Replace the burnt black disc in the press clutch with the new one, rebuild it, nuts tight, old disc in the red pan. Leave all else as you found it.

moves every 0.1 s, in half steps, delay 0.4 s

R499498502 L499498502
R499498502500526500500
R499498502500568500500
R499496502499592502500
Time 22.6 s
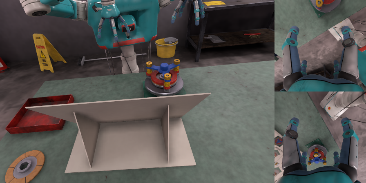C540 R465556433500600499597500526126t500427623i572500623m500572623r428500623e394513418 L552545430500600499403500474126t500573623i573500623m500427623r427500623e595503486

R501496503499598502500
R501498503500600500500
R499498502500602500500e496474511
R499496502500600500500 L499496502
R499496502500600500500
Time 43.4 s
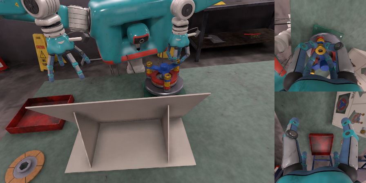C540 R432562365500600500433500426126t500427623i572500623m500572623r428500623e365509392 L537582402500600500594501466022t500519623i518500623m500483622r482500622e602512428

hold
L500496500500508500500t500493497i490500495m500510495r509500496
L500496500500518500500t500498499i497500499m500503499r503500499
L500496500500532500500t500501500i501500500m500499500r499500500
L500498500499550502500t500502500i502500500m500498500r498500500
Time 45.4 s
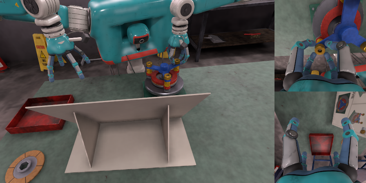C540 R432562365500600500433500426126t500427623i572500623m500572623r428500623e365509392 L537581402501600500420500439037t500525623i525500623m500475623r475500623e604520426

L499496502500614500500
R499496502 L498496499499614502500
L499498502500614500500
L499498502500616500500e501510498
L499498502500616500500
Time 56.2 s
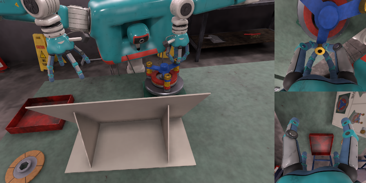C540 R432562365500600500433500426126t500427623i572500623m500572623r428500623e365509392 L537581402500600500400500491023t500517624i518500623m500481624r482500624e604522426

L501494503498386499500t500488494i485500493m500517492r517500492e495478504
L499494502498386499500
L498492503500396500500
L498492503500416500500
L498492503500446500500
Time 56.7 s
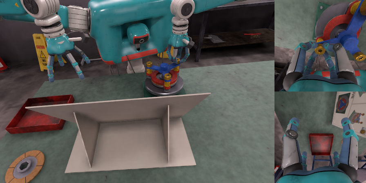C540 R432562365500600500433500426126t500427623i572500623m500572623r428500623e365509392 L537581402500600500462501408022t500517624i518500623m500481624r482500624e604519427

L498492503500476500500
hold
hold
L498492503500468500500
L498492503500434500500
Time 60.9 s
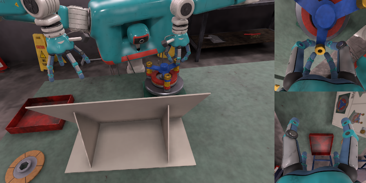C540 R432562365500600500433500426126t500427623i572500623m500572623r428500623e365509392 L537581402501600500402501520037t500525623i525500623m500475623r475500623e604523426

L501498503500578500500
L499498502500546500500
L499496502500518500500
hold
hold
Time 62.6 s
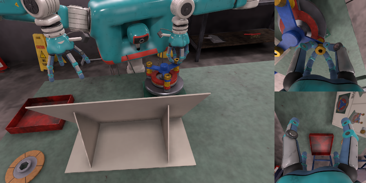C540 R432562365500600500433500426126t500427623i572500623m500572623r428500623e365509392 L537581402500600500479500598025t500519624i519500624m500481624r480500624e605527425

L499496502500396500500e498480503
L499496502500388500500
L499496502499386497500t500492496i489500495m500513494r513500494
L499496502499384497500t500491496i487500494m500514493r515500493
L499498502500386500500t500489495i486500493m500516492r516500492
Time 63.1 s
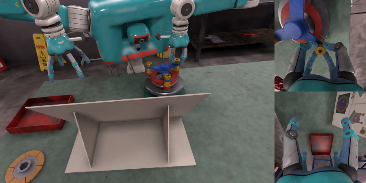C540 R432562365500600500433500426126t500427623i572500623m500572623r428500623e365509392 L537581402500600500442500582023t500518623i518500623m500482623r481500623e605526426

L499498502500386500500
L499496502498386499500
L499496502498386499500
L499496502500386500500e498480503
L499496502500386500500
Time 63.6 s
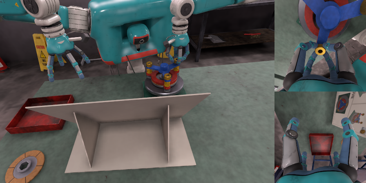C540 R432562365500600500433500426126t500427623i572500623m500572623r428500623e365510392 L537581402500600500401500488023t500518623i518500623m500482623r482500623e604522426

L500496500499384497500
L500498500501384498500
L499496502500386500500
L499494502498386499500
L499494502498386499500e497478505
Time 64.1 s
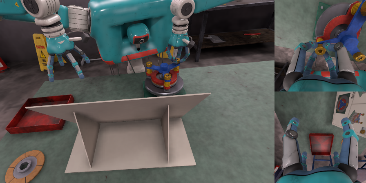C540 R432562365500600500433500426126t500427623i572500623m500572623r428500623e365509392 L537581402500600500463500407023t500518623i518500623m500482623r482500623e604518427

L499494502500404500500
L502494501500424500500
L502494501500454500500
L499496502t500492496i488500494m500514494r513500494
Lt500493497i490500496m500511495r511500495
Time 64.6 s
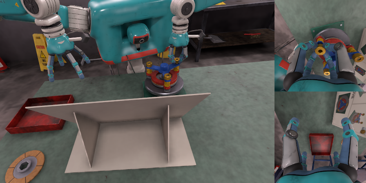C540 R432562365500600500433500426126t500427623i572500623m500572623r428500623e365509392 L537581402500600500565500424023t500518623i518500623m500482623r482500623e603514428

hold
L499496502
L501476503500506500500
L503454502500514500500
L526454511500540500500
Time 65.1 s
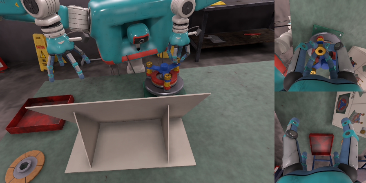C540 R432562365500600500433500426126t500427623i572500623m500572623r428500623e365509392 L537580402499600500588500453023t500518623i518500623m500482623r482500623e603512428

L552470522500570500500t500492496i488500494m500513494r512500494
L562500528500588500500t500491496i487500494m500514494r514500494e549516550
L557530525500594500500t500490495i485500493m500516492r515500493e544528543
L546544521500596500500
L539550516500598500500
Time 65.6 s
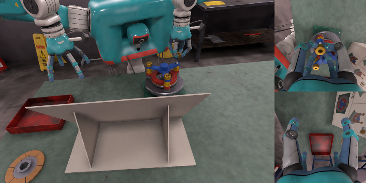C540 R432562365500600500433500426126t500427623i572500623m500572623r428500623e365509392 L540573403500600500580500440023t500518623i518500623m500482623r482500623e605509432

L535552516500598500500i486500493
L535552516500596500500
L535554516500596500500e525530529
L535556516500596500500e522526529
L535562516500596500500e522532529
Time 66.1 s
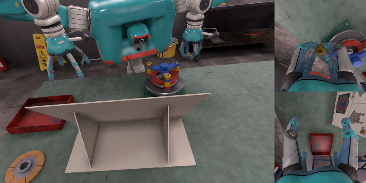C540 R432562365500600500433500426126t500427623i572500623m500572623r428500623e365509392 L554581409500600500505500400023t500518623i518500623m500482623r482500623e617518442

L535570516499596502500e517540526
L526572511499576502500
L514570508500550500500
L504554505500526500500
L502532501500510500500
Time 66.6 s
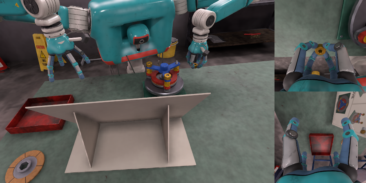C540 R432562365500600500433500426126t500427623i572500623m500572623r428500623e365510392 L564598413501600500424501435023t500518623i518500623m500482623r482500623e623527450

L501514503
L499502502
hold
hold
Lt500492496i488500494m499513494r513500494
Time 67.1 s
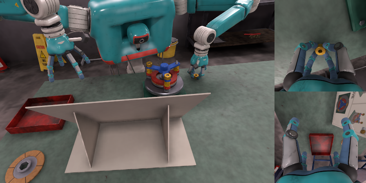C540 R432562365500600500433500426126t500427623i572500623m500572623r428500623e365509392 L568614415500600500404500472023t500518623i518500623m500482623r482500623e624537451

Lt500496499i495500498m500506498r506500498
L500496500t500501500i501500500m500499500r499500500
Lt500502500i502500500m500498500r498500500
L500492500t500503500i503500500m500497500r497500500
L500484500t500504500i504500500m500496500r496500500
L498460499498506499500t500506500i506500500m500493500r493500500
L497436498500518500500i506500500
L487412490500546500500r496500500
L478396482500572500500e485442486
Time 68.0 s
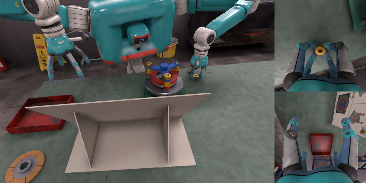C540 R432562365500600500433500426126t500427623i572500623m500572623r428500623e365509392 L568614415500600500404500472028t500521623i520500623m500480623r479500623e624537451

L470396475500588500500t500501500e480442479
L468404472502594501500e479452476
L465416470502598501500
L461426465500598500500
L453444458500598500500
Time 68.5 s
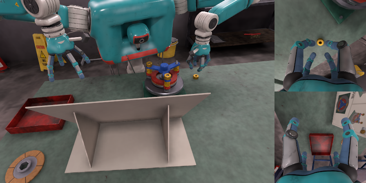C540 R432562365500600500433500426126t500427623i572500623m500572623r428500623e365509392 L565595412501600500400501505040t500526623i527500623m500473623r473500623e623526451

L444462450500598500500
L439480447500598500500e451502434
L434492442499598502500e442510430
L431496440499598502500e436514431
L429496436500598500500e430514435
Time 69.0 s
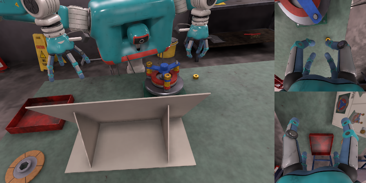C540 R432562365500600500433500426126t500427623i572500623m500572623r428500623e365509392 L555574403500600500443500582041t500527623i527500623m500473623r473500623e615517440

L424496431500594500500
L423498433499586502500
L437508446499566502500
L457516463498542499500
L478512482498522499500
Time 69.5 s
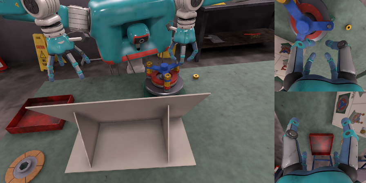C540 R432562365500600500433500426126t500427623i572500623m500572623r428500623e365509392 L537572386500600500531500595041t500527623i527500623m500473623r473500623e598520422

L493502496
hold
hold
L502514501t500495500i496500500m500506500r506500500
L503532502
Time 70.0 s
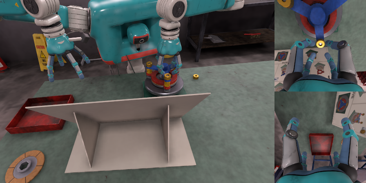C540 R432562365500600500433500426126t500427623i572500623m500572623r428500623e365509392 L522574373500600501575499566041t500527623i527500623m500473623r473500623e582524412

L503534502499500502500t500495500i496500500m500506500r506500500
L502526501t500495500i496500500m500506499r506500499
L501514503t500495500i496500500m500506499r506500499
Lt500495500i495500500m500505500r506500500
Lt500501500i501500500m500505500
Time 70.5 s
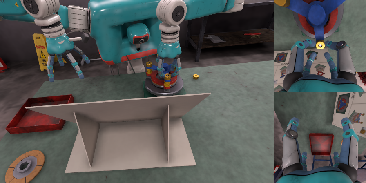C540 R432562365500600500433500426126t500427623i572500623m500572623r428500623e365509392 L523578373500600500575500566034t500524623i525500623m500476624r476500624e583526411

Lm500499500r505500500
Lt500487494i483500492m500516492r515500492
Lt500476487i469500481m500529480r528500480
Lt500477487i469500481m500530480r529500479
Lr527500480
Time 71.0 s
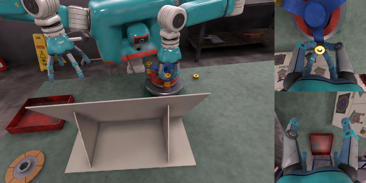C540 R432562365500600500433500426126t500427623i572500623m500572623r428500623e365509392 L523582373499600500575501566025t500520624i522500623m500482624r483500624e584528412

Lr527500481
Lt500477487i468500480m500530479r528500480
Lt500475484i465500476m500533475r531500476
L499496502500498500500t500473482i462500472m500536471r534500472
L499496502500488500500t500472480i461500470m500537469r535500470
L499496502500474500500
L499496502498452499500
L497496501498428499500
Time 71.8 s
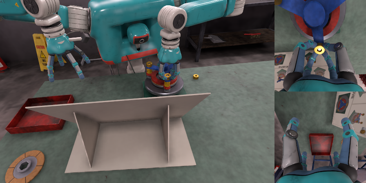C540 R432562365500600500433500426126t500427623i572500623m500572623r428500623e365509392 L523582373499600500575501566021t500518623i520500622m500484622r486500622e584529412

L497496501500408500500
L497496501500392500500
L497496498498386499500e495480501
Re500500500 L497496498498386499500
L497496498498386499500
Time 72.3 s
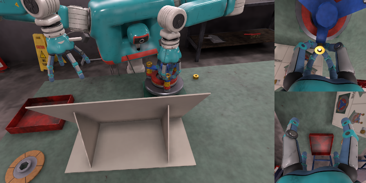C540 R432562365500600500433500426126t500427623i572500623m500572623r428500623e365509392 L523582373500600500548500588020t500518622i520500622m500484622r486500622e584528412

L498496496498386499500
L496496495498386499500
L497496493498386499500
L500496493498386499500
L500496493498386499500
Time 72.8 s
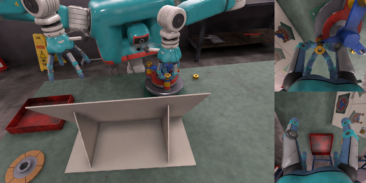C540 R432561365500600500433500426126t500427623i572500623m500572623r428500623e365509392 L523582374501600500449500586020t500518622i519500622m500484622r486500622e583523412

L500496493498386499500
L501496491498386499500
L502496492498386499500
L502496492498386499500
L505496491498386499500
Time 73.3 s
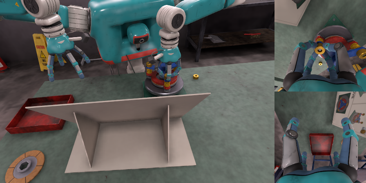C540 R432562365500600500433500426126t500427623i572500623m500572623r428500623e365509392 L523582374501600501400501496020t500517622i519500622m500484622r485500622e582521412

L505496491499384497500
L506496494499384497500i463499471m499537470r536499470
L506496494499386497500i462499471m499537470r536499470
L508496495499386497500i462499471m499537469r536499470
L508496495499386497500i462499471m499538469r536499470
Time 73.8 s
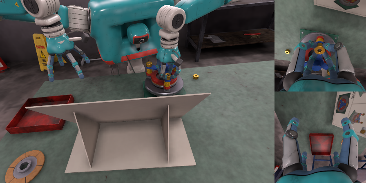C540 R432562365500600500433500426126t500427623i572500623m500572623r428500623e365509392 L522582374499600501455501411020t500517622i519500622m500484622r485500622e581517413

L507496497499386497500i462498470m499538468r536498470
L508496498498386499500i462498470m499537469r536498470
L508496498498386499500i462498470m499537469r536498470
L507496500499390497500i462498470m499537469r535498470e487472506
L505496499499406497500i462498470m498538469r535498470
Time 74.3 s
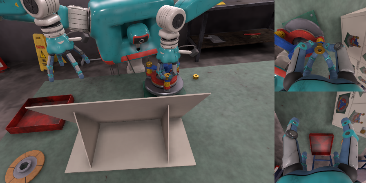C540 R432562365500600500433500426126t500427623i572500623m500572623r428500623e365509392 L522582374499600501557501418020t500517622i519500622m500484622r486500622e579513413

L504496500501430498500i462498470m498538468r535498470
L504496500500462500500i462498470m498538469r535498471
Li462498470m498538468r535498470
L504496500498498499500i462498470m498538469r535498471
Li462498470m498538468r535498470
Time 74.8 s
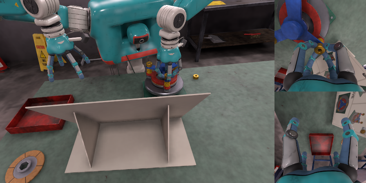C540 R432562365500600500433500426126t500427623i572500623m500572623r428500623e365509392 L522582373499600500600501504020t500517622i519500622m500484622r486500622e577506415

Li462498470m498538468r535498470
L504496500501502498500t500478487i469498480m498531478r529498480
L504496500501508498500t500492497i488499495m499512495r511499495
L504496500500516500500t500501500i501500500m500499500r499500500
L504498500500532500500t500502500i501500500m500498500r498500500
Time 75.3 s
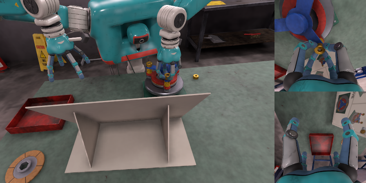C540 R432562365500600500433500426126t500427623i572500623m500572623r428500623e365509392 L522582373499600500598501521020t500517622i519500622m500484622r486500622e576505415

L503498502500552500500t500503499i502500499m500498499r497500499
L501498503500580500500t500504499i502500499m500497499r496500499
L501500503500604500500t500504500i504500499m500494499r491500500
L500498504500612500500t500503501i503500501m500495500r493500501
L500498504500614500500t500502501i501500501
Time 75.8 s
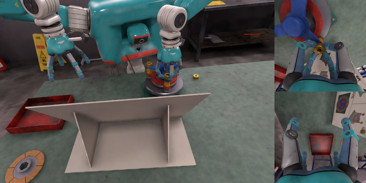C540 R432562365500600500433500426126t500427623i572500623m500572623r428500623e365509392 L523581373499600500600501504026t500519623i523500623m500481623r483500623e577506415

L498498503500614500500m500499501
L498498503500614500500t500501500
L499498502500614500500
L499498502499614502500
L499498502501612503500e505512499
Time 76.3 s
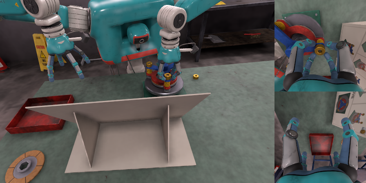C540 R432562365500600500433500426126t500427623i572500623m500572623r428500623e365509392 L523582374500600501558501419036t500524623i526500623m500475623r476500623e580512414

L501498503500612500500
L499498502500614500500
L499498502500614500500
L499496502500614500500
L499496502500614500500
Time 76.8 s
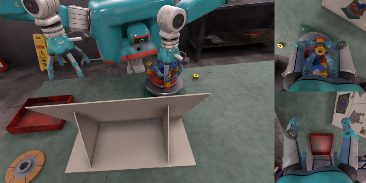C540 R432562365500600500433500426126t500427623i572500623m500572623r428500623e365509392 L523582374500600501457501410037t500525623i525500623m500475623r475500623e581517413

L499498502502614501500
L499498502502614501500
L499498502499614502500
L499496502499614502500
L502498501500612500500
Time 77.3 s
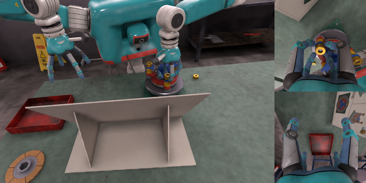C540 R432562365500600500433500426126t500427623i572500623m500572623r428500623e365509392 L523582374501600500400501495037t500525623i525500623m500475623r475500623e582521412

L499498502500614500500
L499498502500614500500e498502499
L499496502500614500500
L499496502500614500500
L499498502502610501500
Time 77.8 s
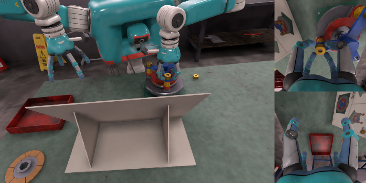C540 R432562365500600500433500426126t500427623i572500623m500572623r428500623e365509392 L523582374500600499448501586037t500525623i525500623m500475623r475500623e583525412

L499498502502592501500
L499498502500570500500
L499496502498540499500
hold
hold
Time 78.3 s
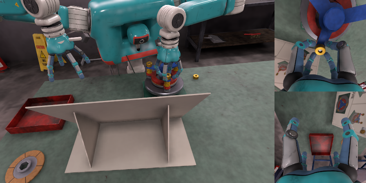C540 R432562365500600500433500426126t500427623i572500623m500572623r428500623e365510392 L523582374500600500548500588037t500525623i525500623m500475623r475500623e584527412

L500498500
Lt500497500i496500500m500505500r504500500
Lt500496500i495500500
Lt500496500i495500500m500506500r505500500
Lt500496500i495500500m500506500r505500500
Lt500496500i495500500m500506500r505500500
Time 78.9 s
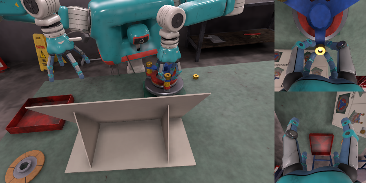C540 R432562365500600500433500426126t500427623i572500623m500572623r428500623e365510392 L523582374500600499568500573037t500525623i525500623m500475623r475500623e584528412

Lt500496500i495500500m500506500r505500500
Lt500499500i497500499m500504498r503500499
L501498503t500495498i491500496m500510495r508500496
Lt500491495i486500492m500515491r514500492
Lt500490495i484500492m500516491r515500492
L501496503500494500500i485500492m500516492
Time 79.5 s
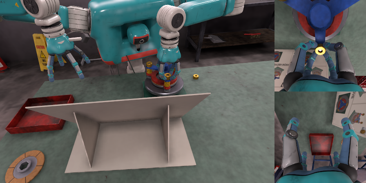C540 R432562365500600500433500426126t500427623i572500623m500572623r428500623e365510392 L523582374500600499568501573024t500520623i519500624m500482624r481500624e583528412

L501496503500466500500t500492496
L501496503500434500500
L501496503500410500500
L501496503500396500500
L501496503500388500500
L499496502500386500500
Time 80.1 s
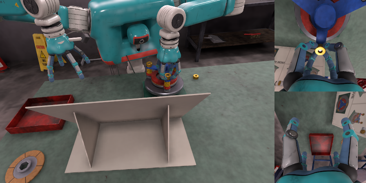C540 R432562365500600500433500426126t500427623i572500623m500572623r428500623e365510392 L523582374500600500554500584022t500518622i518500623m500483623r482500623e584528412

L499496502499386497500
L499496502499388497500e493480500
L499496502500388500500
L499496502499388502500
L499496502498388499500
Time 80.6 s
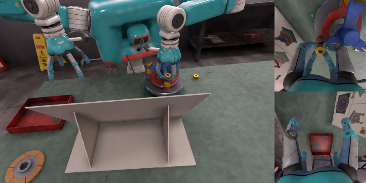C540 R432562365500600500433500426126t500427623i572500623m500572623r428500623e365510392 L523582374500600500458500591022t500518622i518500623m500483623r483500623e583526412

L499496502499386497500
L499496502500386500500
L500496500500388500500
L500496500498388499500
L500496500498388499500
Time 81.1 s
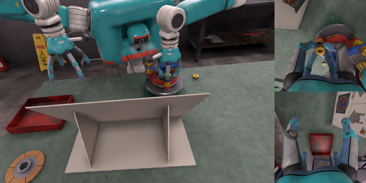C540 R432562365500600500433500426126t500427623i572500623m500572623r428500623e365509392 L523582374501600500400501508022t500518622i518500623m500483623r482500623e582522412

L500496500498386499500
L500496500500386500500e493478503
L500496500500388500500
L502496501501388498500
L502496501499388497500
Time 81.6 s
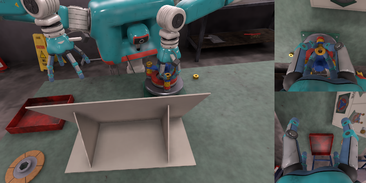C540 R432562365500600500433500426126t500427623i572500623m500572623r428500623e365509392 L523582374500600500445500417022t500518622i518500623m500483623r482500623e582519413

L502496501499386497500
L502496501498388499500
L502496501500388500500
L502496501500386500500
L502496501500390500500
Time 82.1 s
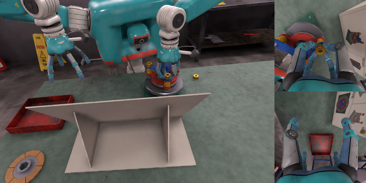C540 R432562365500600500433500426126t500427623i572500623m500572623r428500623e365509392 L522582374500600500546500411022t500518622i518500623m500483623r482500623e580513414

L502496501499408497500
L502496501501430498500
L503496502500462500500
L503496502500486500500
hold
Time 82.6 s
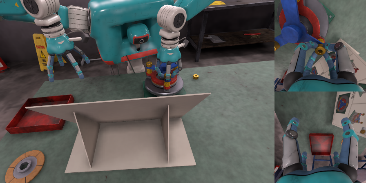C540 R432562365500600500433500426126t500427623i572500623m500572623r428500623e365509392 L522582374499600500600501494022t500518622i518500623m500483623r482500623e578508415

hold
L501498503500500500500
hold
hold
hold
L499498502500500500500
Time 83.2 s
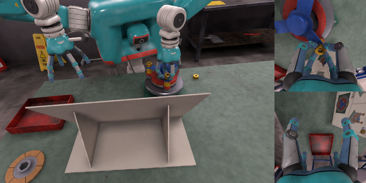C540 R432562365500600500433500426126t500427623i572500623m500572623r428500623e365509392 L522582374499600500598501519022t500518622i518500623m500482623r482500623e577506415

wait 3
L501498503500502500500i487500494m500514493r513500494
L502496501500508500500t500496498i493500497m500507497r506500497
L502496501500518500500t500501500i501500500m500500501r500500501
L502496501500534500500t500502500i502500500m500499500r498500500
L502498501500552500500t500503500i502500500m500498500r497500500
L501498503500578500500t500504500i503500500m500497499r496500499
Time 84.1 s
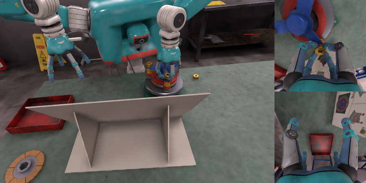C540 R432562365500600500433500426126t500427623i572500623m500572623r428500623e365509392 L522582374499600500598501518022t500518622i518500623m500483623r482500623e577506415

L499498502500600500500t500503500i503500500m500497499
L499498502500610500500m500497499
L499498502500614500500t500501500i503500500m500496500r497500500
L499496502500614500500t500501501r498500501
L499496502500614500500t500502501r498500501
